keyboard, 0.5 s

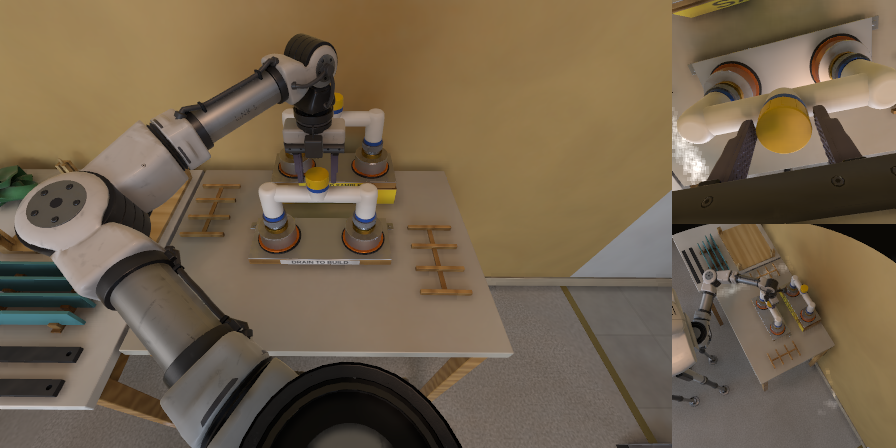R -40 390 479, 0 100 0, 100 0 -1, 58. Base. Camera 1420, 0 75 66, 100 0 0

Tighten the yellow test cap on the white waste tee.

> d1 r48 s5 z29
